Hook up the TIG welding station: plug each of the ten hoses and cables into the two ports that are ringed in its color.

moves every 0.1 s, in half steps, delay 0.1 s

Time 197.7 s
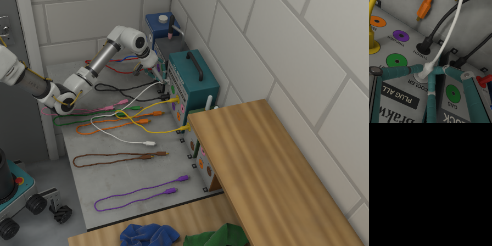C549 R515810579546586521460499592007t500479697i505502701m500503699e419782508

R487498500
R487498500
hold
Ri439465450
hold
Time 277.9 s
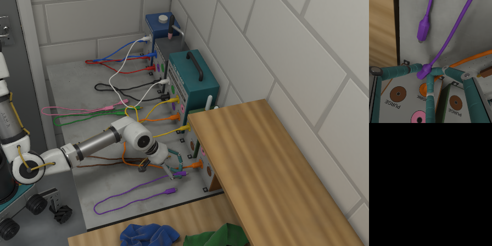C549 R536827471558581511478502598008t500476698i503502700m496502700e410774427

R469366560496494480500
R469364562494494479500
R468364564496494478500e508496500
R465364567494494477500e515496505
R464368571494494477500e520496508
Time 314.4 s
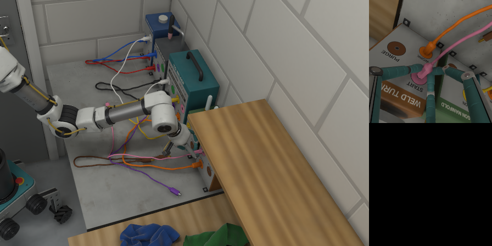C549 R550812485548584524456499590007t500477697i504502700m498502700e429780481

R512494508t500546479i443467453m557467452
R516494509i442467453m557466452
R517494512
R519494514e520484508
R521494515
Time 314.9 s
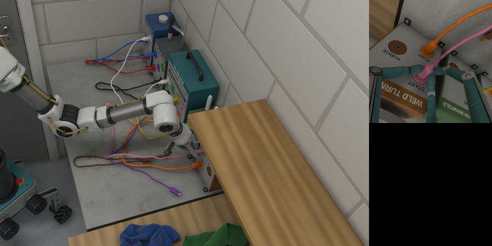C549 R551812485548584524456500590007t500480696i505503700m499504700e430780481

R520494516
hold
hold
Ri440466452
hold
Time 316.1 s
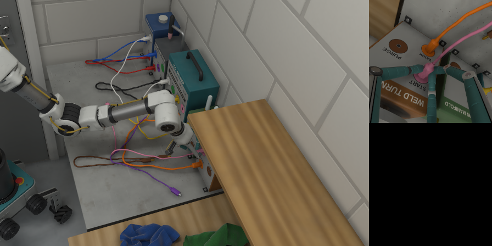C549 R553812485548584524457500590008t500479696i506503700m500503700e431779483

hold
hold
hold
hold
Rt500486501i497499498m500497497
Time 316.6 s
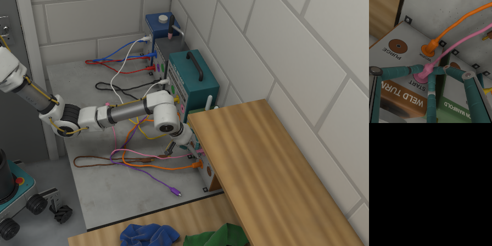C549 R552812485549584524456500590007t500479696i506503700m500503700e430780482

Rt500481500i502501499m493501499
R491496502t500481499
Rt500489500
Rt500501502
Rt500505503
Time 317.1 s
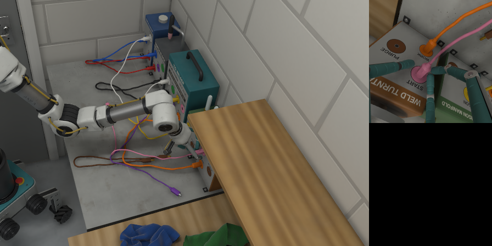C549 R551812486549584524456500590026t500459696i507504699m493504699e429780482

Rt500506502
Rt500503501
Rt500501501
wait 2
R491474502
R482452505500498500500
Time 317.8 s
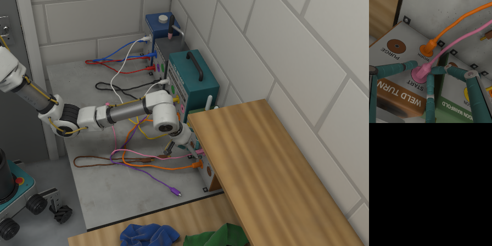C549 R551812486549584524456500590022t500465699i507504699m493504699e430780482

R463434520498488499500
R440434538498478501500e494504505
R413452560496468501500e476516510
R395472573495462503500e460528515
R381488583495460503500e447534515
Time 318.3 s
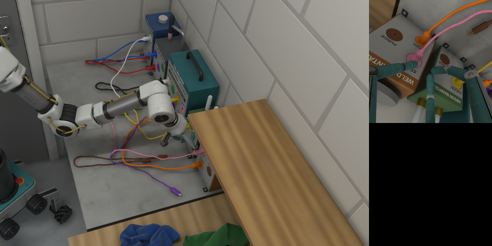C549 R544802491546584527448501586022t500465699i507504699m493504699e428781483

R378494586495460503500e443534514
R375496588497460503500e443532514
R375496588497460503500e443528514
R375496588497460503500e445526515
R375498588495460503500e446524513
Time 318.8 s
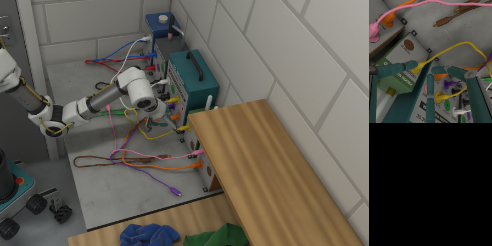C549 R520801508537586536427503569022t500465699i507504699m493504699e416788487

R377498588495458503500e450522493
R377496588495458503500e459520456
R377496588497460503500e470514420
R377498588497460503500e484506399
R375498590497460503500e497496391
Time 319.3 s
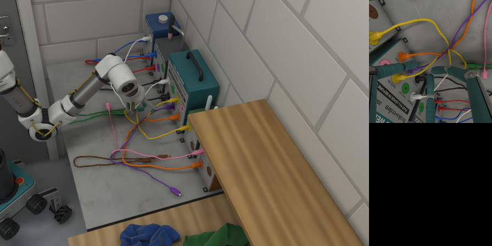C549 R495801526525588541411504546022t500465699i507504699m493504699e406793483

R375498590497458503500e514484389
R375500590496458505500e532474393
R375502590496458505500e550462402
R377510588496458505500e564452411
R385526584496456505500e560456432
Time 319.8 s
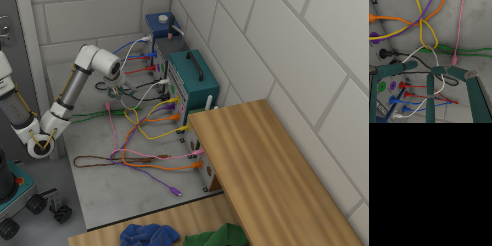C549 R471801544512590543402504520022t500465699i507504699m493504699e408790463

R409560567496454505500
R438596546496454505500
R467622526497456503500
R484630512499460504500e492498477
R495616503499468502500e493500483
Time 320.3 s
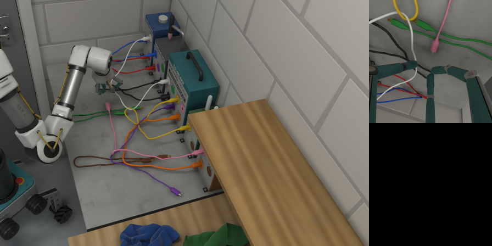C549 R453814557497591541401501490022t500465699i507504699m493504699e416784453

R498590499499476502500e494500492
R498554499
R498528499
hold
hold
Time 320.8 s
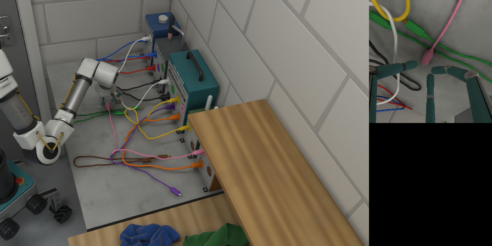C549 R452831557489591539403499474022t500465699i507504699m493504699e415784452

R498498499
hold
R498498499499500498500
R498510501495502496500
R497522503491504495500
R497532503490504497500
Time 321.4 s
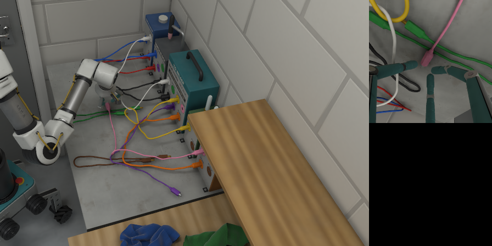C549 R452832557490592538403500474022t500465699i507504699m493504699e415784452

R497538503
R498536501496502499500
R496534499
R496524499
hold
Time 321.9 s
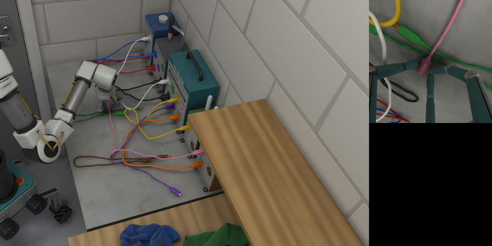C549 R452839557492594534403500476022t500465699i507504699m493504699e414785453

hold
hold
hold
R502496501t500503500i498499500m502499500
R506496502500498500500t500505500i496498500m504498500
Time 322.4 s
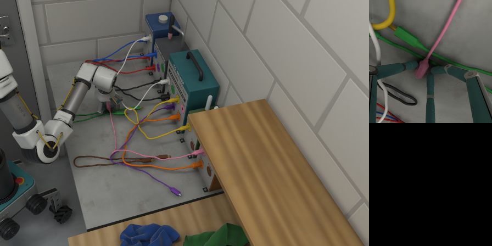C549 R452841557492594534403500476022t500465699i507504699m493504699e413786453

R510498503502498501500t500505500
R510498503t500505500i496498500m504498500
R506498502502498501500t500505500
R504496501t500505500
R500490500t500501500m503499499e499500502
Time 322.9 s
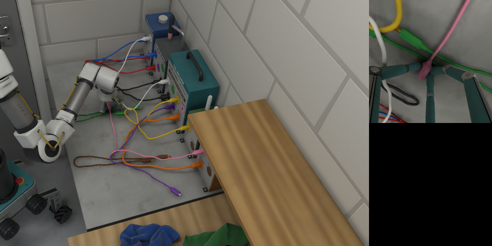C549 R454841558491593535403500475013t500472700i505502700m495503700e415785454

R498480499t500513496i481490491m518490491e501500502
R498466499t500526491i467481481m533481481
R498456499t500535486i457476471m543476472
R498464499i458476472m542476473
Rt500532488
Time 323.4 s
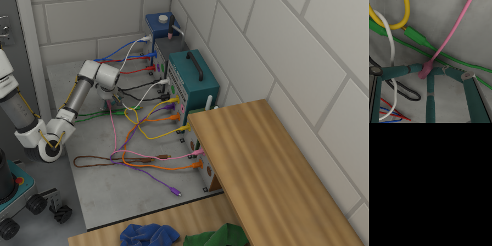C549 R455837558491593535403500475008t500477698i504502700m497502699e415785454

R496488501
hold
hold
hold
R498482491501508498500
R501464484501518498500
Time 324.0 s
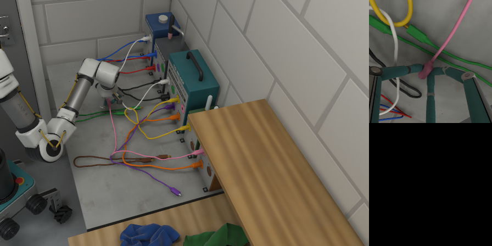C549 R454835558491593535403500475008t500477697i504502700m497502699e416784454

R506444466502530499500e478504475
R508430452502538499500e472504469
R511420443502544499500e469504465
R513418437502546499500e468502467
R514422433502548499500e466502469
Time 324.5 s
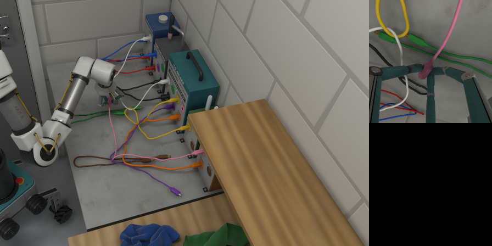C549 R456825552499593537400501494008t500477697i504502700m497502699e412785450

R514430431502548499500e463504470
R514442431502550499500e460506473
R514454433502550499500e458508479
R512466439502550499500e454512486
R509476442502548499500e451512489
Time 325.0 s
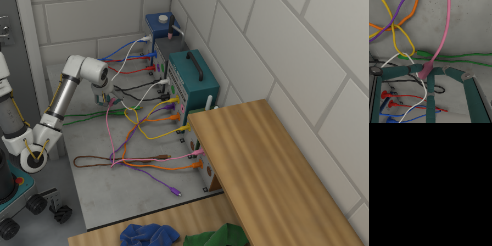C549 R461812539512592538404502527008t500477697i504502700m497502699e405786444

R510482447503548497500e450514493
R508488446501548496500e449512495
R510490445501550498500
R511494443502550499500
R513496443502550499500
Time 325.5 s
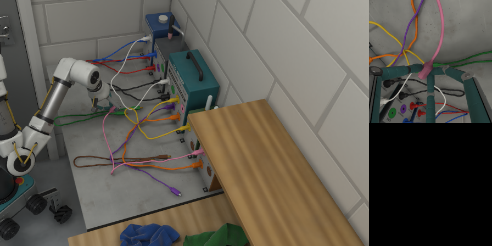C549 R464808527525591533418502557008t500477697i504502700m497502699e395789443

R514498446503550497500
R516498453503548497500
R519498458502548499500e468516524
R523498465502548499500
R528498469502548499500
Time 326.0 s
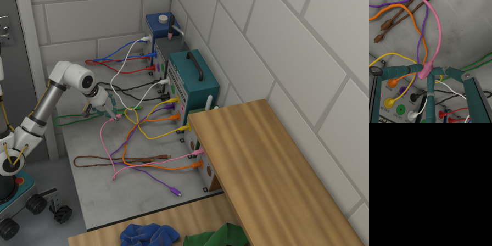C549 R468808516536590525441501581008t500477697i504502700m497502699e386791444

R549498475501540498500
R573498480501532498500
R601498499
R620500519e595492545
R631498537e607486553
